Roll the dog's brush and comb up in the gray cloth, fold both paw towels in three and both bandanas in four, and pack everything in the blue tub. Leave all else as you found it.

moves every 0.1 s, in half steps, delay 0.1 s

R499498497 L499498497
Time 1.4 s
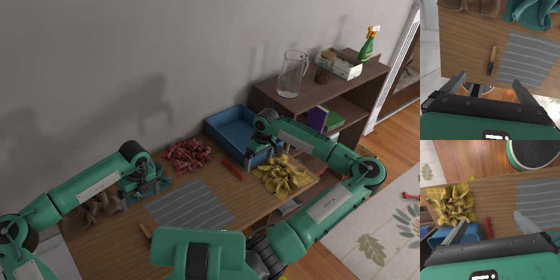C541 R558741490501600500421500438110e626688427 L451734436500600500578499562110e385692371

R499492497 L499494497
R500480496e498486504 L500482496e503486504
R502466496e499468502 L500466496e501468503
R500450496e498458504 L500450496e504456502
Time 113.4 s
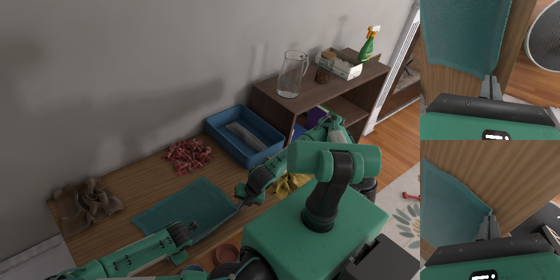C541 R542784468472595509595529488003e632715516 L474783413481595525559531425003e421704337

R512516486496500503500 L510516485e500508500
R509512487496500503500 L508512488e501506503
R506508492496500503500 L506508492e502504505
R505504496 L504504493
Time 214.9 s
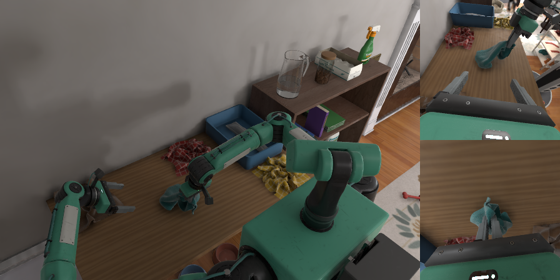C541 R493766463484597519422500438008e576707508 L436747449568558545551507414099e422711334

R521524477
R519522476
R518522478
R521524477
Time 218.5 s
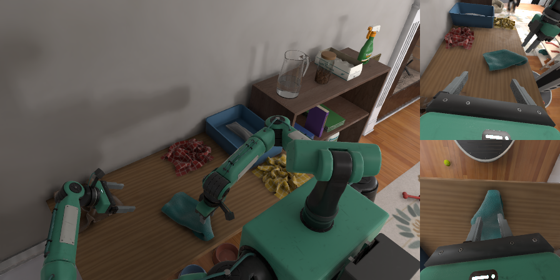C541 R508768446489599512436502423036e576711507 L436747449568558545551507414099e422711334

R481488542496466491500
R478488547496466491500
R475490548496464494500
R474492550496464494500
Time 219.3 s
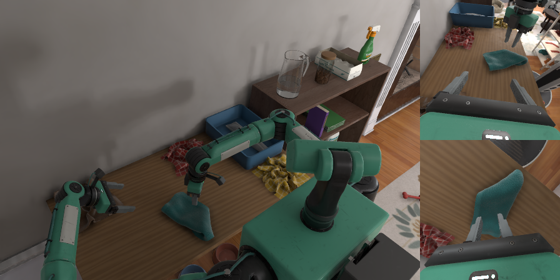C541 R497765465499600501482500402036e578705509 L436747449568558545551507414099e422711334

R476502542493466496500
R474504541492466498500
R475508539492466498500
R474512541492464498505
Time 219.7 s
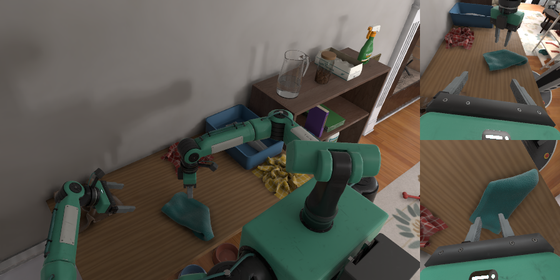C541 R491766473502600495508495400040e577705509 L436747449568558545551507414099e422711334

R474514541492464498500
R472518542492466498500
R471520544492466498500
R471522544492466498505e460506477
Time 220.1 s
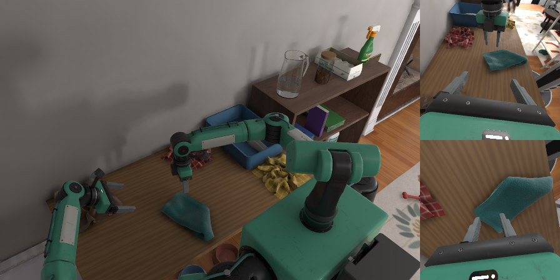C541 R485769482506599489533488406045e572708506 L436747449568558545551507414099e422711334

R471522544491464500500
R472522542493466501500
R479520532496474500500
R487512520498484499500
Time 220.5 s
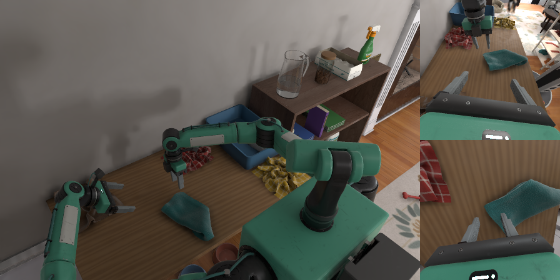C541 R478774491511598484555481419050e565710501 L436747449568558545551507414099e422711334

R495504509
R501500503500498500500
hold
hold
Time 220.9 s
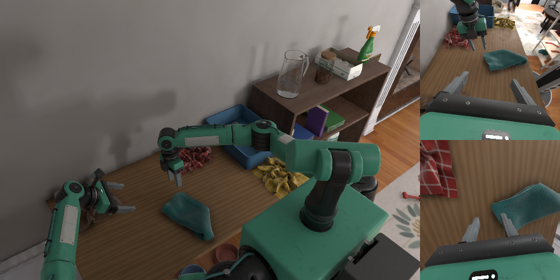C541 R476776494513598484560479423050e561711499 L436747449568558545551507414099e422711334

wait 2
R503496499
R502496501
hold
R503498499
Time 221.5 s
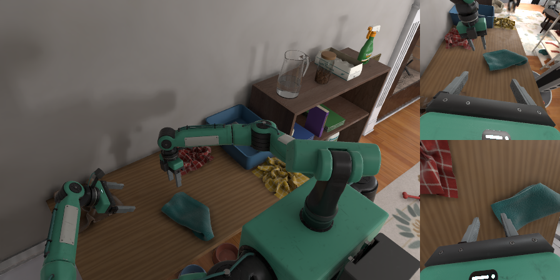C541 R475776494513598484561479423050e561711499 L436747449568558545551507414099e422711334

hold
hold
L505506507499504502500
L508516515497510505500
L509530527495516509500
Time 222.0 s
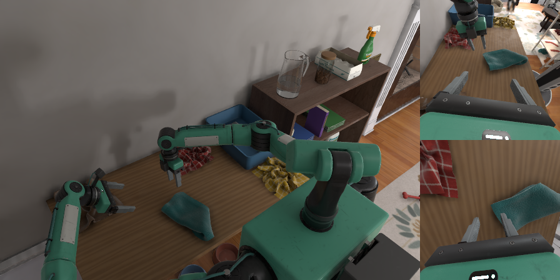C541 R475776494513598484561479423050e561711498 L436748450568558544549507413099e422711335

L509538536495520511500
L511544539494520512500
L512542538493520514500e510504582
L510542537493522514500e513498583
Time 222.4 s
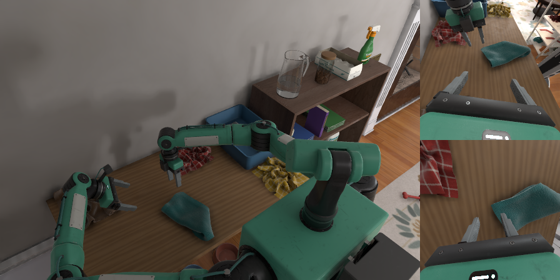C541 R475776494513598484561479423050e561711498 L437756458569565531536506407099e423714348

L509542539493522514500
L511544539494522512500
L509542539494522512500
L508542538493520514500
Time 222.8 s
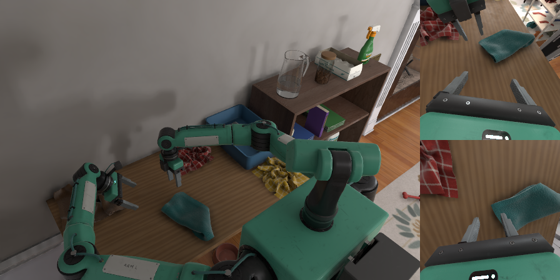C541 R475776494513598484561479423050e561711498 L438766466567572516520504402099e426714365

L509538536494520515500
L509530527496516512500
L507518517496510507500
L504508506
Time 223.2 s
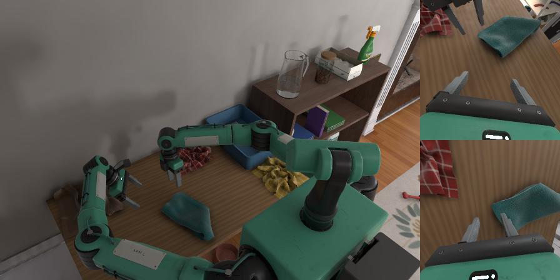C541 R475776494513598484561479423050e561711498 L439774473562578505507501400099e431715381

hold
L501498498
hold
R504498497
R505498489502494501500
